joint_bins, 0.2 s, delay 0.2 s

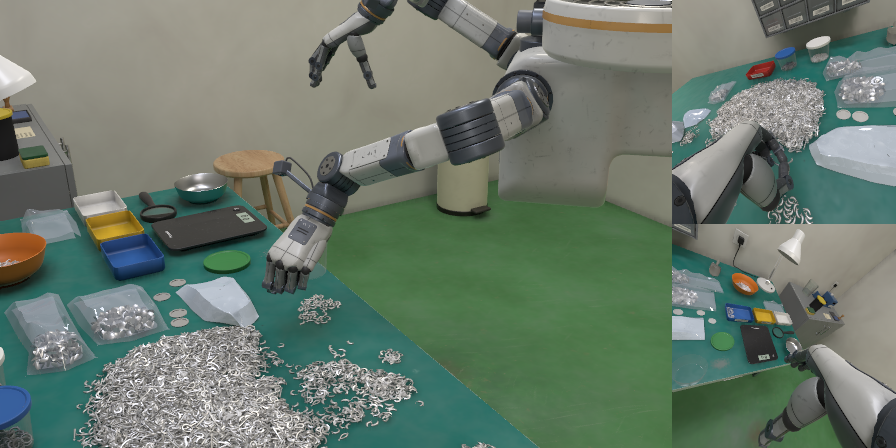R joints 121 7 -80 91 -96 99 -97, 411 70 335, 0 0 -100, 100 0 0, 96, tips 15 -12 123, 21 106 124, 4 106 125, -13 107 122, -28 104 102. L joints -35 100 12 111 47 -67 127, 414 451 64, 26 -7 -96, -21 -98 2, 0, tips 18 -39 106, 19 -52 108, 7 -44 68, -10 -42 60, -21 -41 54. Torso joints 476. Camera -42 1509 663, 29 -88 -39, -95 -30 -3

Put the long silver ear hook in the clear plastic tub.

128 128 128 128 128 128 128 255 128 128 128 128 128 128 128 128 128 128 128 128 128 128 128 127 132 130 131 131 126 128 0 128 128 128 128 128 128 128 128 128 128 128 128 128 128 128 128
